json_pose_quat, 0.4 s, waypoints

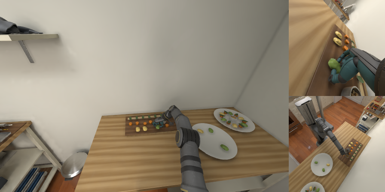R 622 -16 10, 1 0 -100, 30 95 0, 15, tips 14 19 90, 14 56 91, 5 37 62. Base. Camera 30 150 688, 85 -8 -52, -9 -100 0
{"arm": {"position": [0.622, -0.016, 0.010], "rotation": [0.005, 0.150, 0.989, 0.001], "gripper": 0.015, "thumb": [0.014, 0.019, 0.090], "index": [0.014, 0.056, 0.091], "middle": [0.005, 0.037, 0.062]}, "base": [0.000, 0.000, 0.000]}

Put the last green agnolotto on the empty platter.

{"arm": {"position": [0.602, -0.053, 0.054], "rotation": [0.000, 0.207, 0.978, 0.000], "gripper": 0.013, "thumb": [0.014, 0.020, 0.090], "index": [0.014, 0.054, 0.091], "middle": [0.005, 0.037, 0.059]}}
